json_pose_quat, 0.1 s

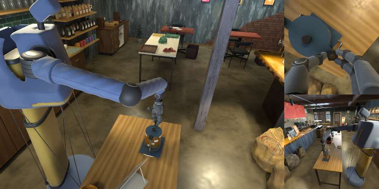R 817 -108 190, 1 0 -100, -17 98 0, 21, tips 0 -24 177, 15 20 178, -15 19 177. Base. Camera 586 -1205 1146, 8 84 -53, 100 -8 3
{"arm": {"position": [0.817, -0.108, 0.190], "rotation": [0.003, -0.088, 0.996, -0.001], "gripper": 0.021, "thumb": [0.000, -0.024, 0.177], "index": [0.015, 0.020, 0.178], "middle": [-0.015, 0.019, 0.177]}, "base": [0.000, 0.000, 0.000]}

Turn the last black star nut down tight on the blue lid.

{"arm": {"position": [0.815, -0.107, 0.190], "rotation": [0.003, 0.130, 0.992, -0.001], "gripper": 0.006, "thumb": [0.000, -0.011, 0.172], "index": [0.015, 0.011, 0.175], "middle": [-0.015, 0.014, 0.176]}}
